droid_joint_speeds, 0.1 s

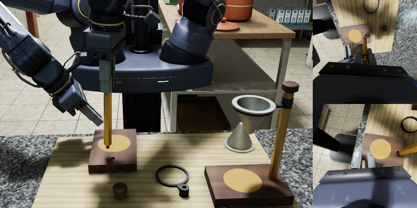R joints 47 55 50 109 -35 49 -83, 393 -130 862, -18 57 -80, 96 27 -3, 15. L joints -47 56 -24 66 6 71 105, 504 -89 1001, -3 -6 -100, 97 -24 -2, 15. Torso joints 530. Base. Camera 1166 -36 1271, -90 7 -43, 7 100 1

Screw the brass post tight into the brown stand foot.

[-0.02, 0.14, -0.06, -0.05, -0.07, 0.01, -0.10, 1.00, -0.03, 0.10, -0.06, -0.07, -0.03, 0.02, 0.17, 0.94, 0.000, 0.000, 0.000, 0.00]
